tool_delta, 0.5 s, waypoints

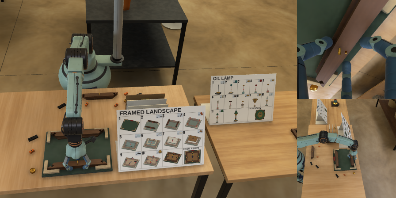R -233 1184 834, 0 100 -3, 16 -3 -99, 53, tips 0 -35 147, 29 17 146, -29 17 146. Base. Camera 1221, 5 67 74, 100 -8 0

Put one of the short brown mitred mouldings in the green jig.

R508488469500500500499i500501500m500500500 B500500500
